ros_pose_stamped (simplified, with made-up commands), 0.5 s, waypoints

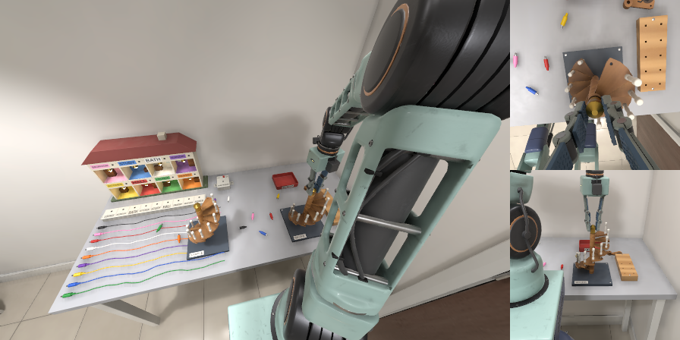R 386 -195 238, 0 0 -100, 17 -99 0, 23. Base. Camera 2 118 729, 73 -15 -67, -21 -98 0
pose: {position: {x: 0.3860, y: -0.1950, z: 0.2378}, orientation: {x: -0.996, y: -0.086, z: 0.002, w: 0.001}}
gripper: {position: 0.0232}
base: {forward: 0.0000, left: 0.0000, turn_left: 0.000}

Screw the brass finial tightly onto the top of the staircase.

pose: {position: {x: 0.3870, y: -0.1950, z: 0.2378}, orientation: {x: -0.893, y: 0.450, z: 0.002, w: -0.003}}
gripper: {position: 0.0004}
base: {forward: -0.0002, left: 0.0000, turn_left: 0.000}
